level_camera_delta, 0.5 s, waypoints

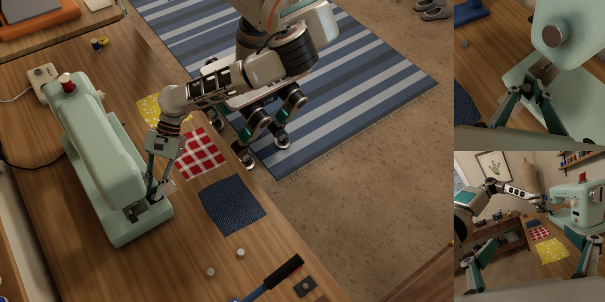R -253 746 1061, 39 12 -91, -92 10 -38, 144. L -196 931 463, -26 71 -65, -93 0 37, 24. Camera 1014, 1 84 54, 100 -2 0

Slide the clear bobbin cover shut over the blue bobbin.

R500500500500500500501 L546466529
